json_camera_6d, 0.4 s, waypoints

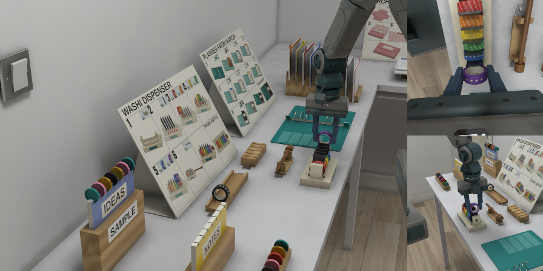R 341 6 1645, 2 92 39, -94 -12 32, 41. Camera 1515, -1 -92 -38
{"arm": {"position": [0.341, 0.006, 1.645], "rotation": [-0.341, 0.368, -0.865, -0.940, -0.119, 0.320], "gripper": 0.041}}

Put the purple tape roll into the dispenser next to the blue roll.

{"arm": {"position": [0.340, 0.041, 1.659], "rotation": [-0.340, 0.371, -0.864, -0.940, -0.122, 0.318], "gripper": 0.001}}
